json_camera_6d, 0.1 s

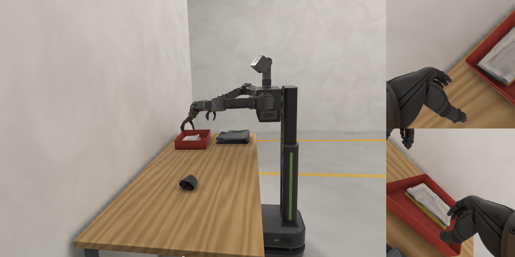R 153 -81 2429, -5 97 24, -99 -8 12, 36, tips 12 15 104, 18 64 105, 3 63 105, -11 64 102, -23 66 92. L -35 14 2164, 16 97 19, 96 -11 -25, 70, tips 12 2 105, 18 -81 105, 4 -81 105, -11 -81 103, -23 -81 89. Base. Camera 676, -6 -97 -22
{"right": {"position": [0.153, -0.081, 2.429], "rotation": [-0.130, 0.228, -0.965, -0.990, -0.076, 0.115], "gripper": 0.036, "thumb": [0.012, 0.015, 0.104], "index": [0.018, 0.064, 0.105], "middle": [0.003, 0.063, 0.105], "ring": [-0.011, 0.064, 0.102], "little": [-0.023, 0.066, 0.092]}, "left": {"position": [-0.035, 0.014, 2.164], "rotation": [0.216, -0.226, 0.950, 0.964, -0.108, -0.245], "gripper": 0.070, "thumb": [0.012, 0.002, 0.105], "index": [0.018, -0.081, 0.105], "middle": [0.004, -0.081, 0.105], "ring": [-0.011, -0.081, 0.103], "little": [-0.023, -0.081, 0.089]}, "base": [0.000, 0.000, 0.000]}

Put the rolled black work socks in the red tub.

{"right": {"position": [0.153, -0.081, 2.430], "rotation": [-0.130, 0.228, -0.965, -0.990, -0.076, 0.115], "gripper": 0.035, "thumb": [0.012, 0.015, 0.104], "index": [0.018, 0.063, 0.105], "middle": [0.003, 0.063, 0.105], "ring": [-0.011, 0.064, 0.102], "little": [-0.023, 0.066, 0.092]}, "left": {"position": [-0.035, 0.013, 2.164], "rotation": [0.216, -0.226, 0.950, 0.964, -0.107, -0.245], "gripper": 0.070, "thumb": [0.012, 0.002, 0.105], "index": [0.018, -0.081, 0.105], "middle": [0.004, -0.081, 0.105], "ring": [-0.011, -0.081, 0.103], "little": [-0.023, -0.081, 0.089]}, "base": [-0.007, 0.057, -0.001]}
